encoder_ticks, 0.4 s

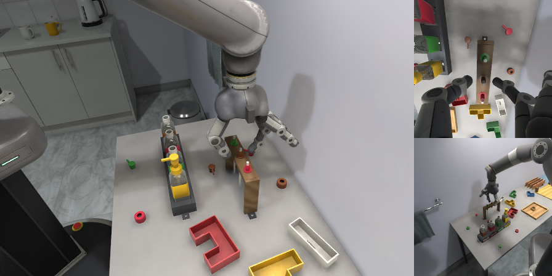R joints -36 45 16 80 -32 67 -16, 503 469 149, 0 0 -100, 61 79 0, 43, tips 0 -35 176, 30 124 157, 0 32 178, -30 124 157. Torso joints 703. Base. Camera 770 63 578, -53 57 -63, 77 63 -7
1636,2560,2231,2956,1687,2811,1868,43,0,-35,176,30,124,157,0,32,178,-30,124,157,703,0,0,2048

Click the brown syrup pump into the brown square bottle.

1637,2559,2231,2957,1687,2809,1868,30,0,-28,176,30,124,158,0,24,178,-30,124,158,703,0,0,2048
